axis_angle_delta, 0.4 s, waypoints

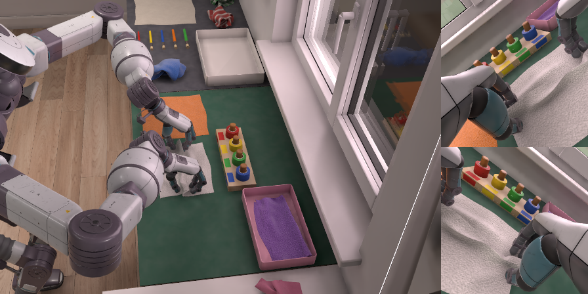R 672 -46 22, -1 0 -100, 99 17 -1, 29, tips 21 34 153, 30 83 154, 6 84 154. L 649 156 20, 0 0 -100, -100 4 0, 16, tips 21 -40 153, 30 -76 154, 6 -77 154. Base. Camera 675 -1175 1287, 7 72 -69, 100 -6 4

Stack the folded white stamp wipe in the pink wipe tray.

right position: 0.3 0.1 -0.3; gripper: 2.9; thumb: 0.0 0.0 0.0; index: 0.0 -0.1 0.0; middle: 0.0 0.0 0.0
left position: 0.0 0.0 -0.1; gripper: 1.7; thumb: 0.0 0.1 0.0; index: 0.0 0.0 0.0; middle: 0.0 0.1 -0.1
base: 0.0 0.0 0.0
